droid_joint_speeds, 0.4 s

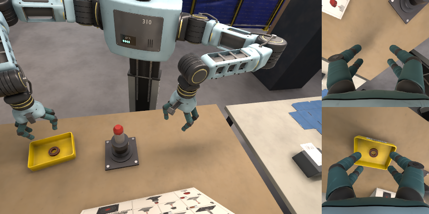R joints 104 58 -121 101 -86 69 85, 475 -292 989, 0 0 -100, -70 71 0, 60, tips 19 -38 131, 19 38 131, -19 38 131, -19 -38 131. L joints 99 62 -97 124 -86 88 -59, 396 213 1081, 0 0 -100, -50 -87 0, 60, tips 19 38 131, 19 -38 131, -19 -38 131, -19 38 131. Torso joints 800. Base. Camera 784 144 1544, -69 0 -73, -12 99 11

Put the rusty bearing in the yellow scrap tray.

done
